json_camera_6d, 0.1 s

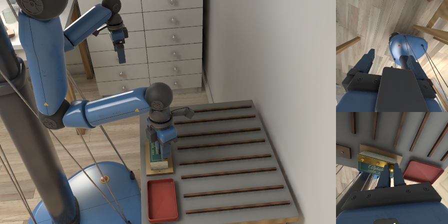R -13 124 1076, 5 75 66, 52 55 -65, 14. L -208 -249 1490, 5 75 66, 29 62 -73, 94. Base. Camera 880, -5 -75 -66
{"right": {"position": [-0.013, 0.124, 1.076], "rotation": [0.853, -0.376, 0.362, 0.520, 0.550, -0.654], "gripper": 0.014}, "left": {"position": [-0.208, -0.249, 1.490], "rotation": [0.955, -0.231, 0.187, 0.293, 0.622, -0.726], "gripper": 0.094}, "base": [0.000, 0.000, 0.000]}

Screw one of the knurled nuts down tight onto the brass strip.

{"right": {"position": [-0.013, 0.124, 1.076], "rotation": [0.986, -0.138, 0.089, 0.158, 0.649, -0.744], "gripper": 0.021}, "left": {"position": [-0.208, -0.249, 1.490], "rotation": [0.955, -0.231, 0.187, 0.293, 0.622, -0.726], "gripper": 0.094}, "base": [0.000, 0.000, 0.000]}
